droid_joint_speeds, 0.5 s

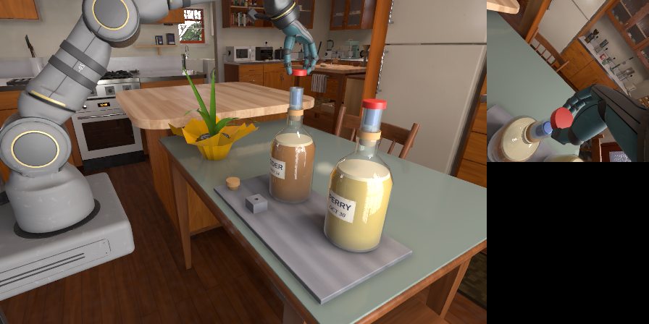R joints -1 32 -18 50 13 63 -6, 628 -66 364, 0 1 -100, 99 -12 0, 35, tips 12 15 104, 18 62 105, 3 63 105. Torso joints 531. Base. Camera 116 -607 423, 50 78 -39, 84 -54 -1

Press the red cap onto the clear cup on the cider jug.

[-0.07, -0.10, -0.01, 0.35, -0.05, -0.28, -0.01, 0.75, 0.000, 0.000, 0.000, 0.000, 0.000, 0.000, 0.000, 0.000, 0.000, 0.000, 0.000, 0.000, 0.000]
